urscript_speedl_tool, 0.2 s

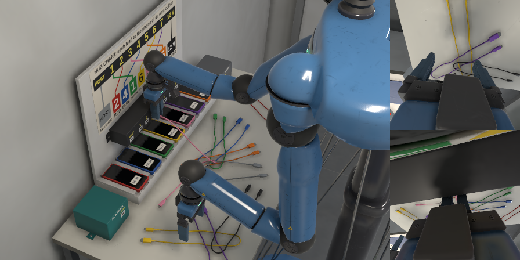R -128 1161 1406, 0 100 0, 44 0 90, 15. L -1 1220 951, 0 100 0, 44 0 90, 94. Base. Camera 2106, 1 66 75, 100 -1 0

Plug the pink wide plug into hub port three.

speedl(in_tool([0.001, 0.003, -0.001, 0.00, 0.00, 0.00]), a=5) # right
rq_move(182) # right
speedl(in_tool([0.000, 0.000, 0.000, 0.00, 0.00, 0.00]), a=5) # left
rq_move(0) # left
set_base([0.000, 0.000, 0.00])
